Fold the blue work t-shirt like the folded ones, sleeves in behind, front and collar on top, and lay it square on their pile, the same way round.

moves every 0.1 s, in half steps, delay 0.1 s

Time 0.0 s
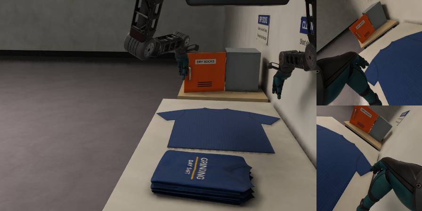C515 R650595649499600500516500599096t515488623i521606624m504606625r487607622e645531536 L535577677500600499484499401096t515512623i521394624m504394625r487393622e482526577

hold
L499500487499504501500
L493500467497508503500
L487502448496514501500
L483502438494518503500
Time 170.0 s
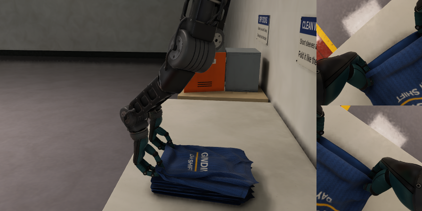C515 R512629561577562483440579513004t519539624i520559625m503557624r487553622e554522598 L501629512577561482560421486003t515459623i521441625m505441625r488444622e521520462

R487510504 L486510503
R492508503 L490508501
R494504500 L494506500
R497502500
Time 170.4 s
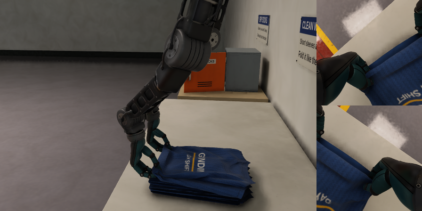C515 R510631561577562483440579513004t519539624i520559625m503557624r487553622e549521596 L499631513577561482560421486003t515459623i521441625m505442625r488444622e518520466

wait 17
L501502499
hold
hold
R501498501500502500500 L501500499
R501496501501502499500t498520491i500487495m501496498r500502500 L503498497t503481492i499512496m500505498r500500499
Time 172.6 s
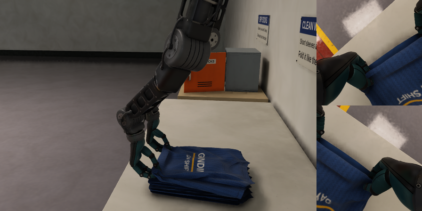C515 R509631561577562483439578513004t519539624i520559625m503557624r487553622e549521596 L498631513577562482560421486003t515459623i521441625m505442625r488444622e518520466

R503494500t497506497i500496498m501501500r500506500 L503498497t501496498i500504498m500500499r500496500
R501492499t496493500i501504500m501506501r500510500 L503496497t500509501i500496500m500495500r500492500
R504494499t495489501i500506500m500507501r500510500 L506496497t500512501i500494500m500494500r500491500
R504496499t496489501i500506500m500507501 L506496497t500512501i500494500m499493501
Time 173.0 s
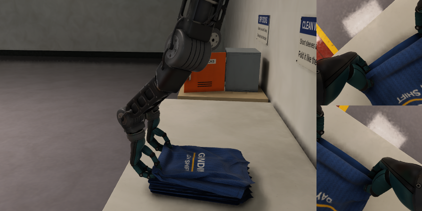C515 R510630562577562483440579514011t517535623i521561625m504561625r487561622e550521597 L499630513577562483560421486010t515464624i521439625m505440624r488438622e519520465

R504496499t498491500i500506500m500507500r500505500 L506496497t500509500i500494500m499491501r500495500
R503496500t500495500i500505500m500508500r500505500 L504496499i500495500m499489501r500495500
R503496500t500497500i500504500m500508500r500505500 L504496499t500503500m499489501
R503496500t501497500i500503500m500509500r500504500 L501496499t500503500i500497500m500488501r500496500e496498490
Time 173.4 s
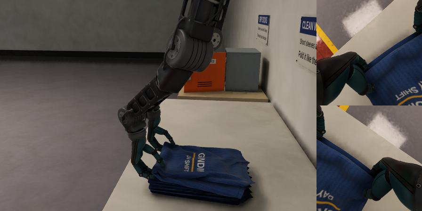C515 R511629561577562483440579514028t515525624i521569625m504568625r487568622e552521597 L500629513577562482560421486028t515475624i521431625m504433624r488431622e519520464

R503496500i500502500m500507501 L501496499m500489501
R500496500 L501496499m500491501
L501498501i500499500
R496498501 L496500501m500495501
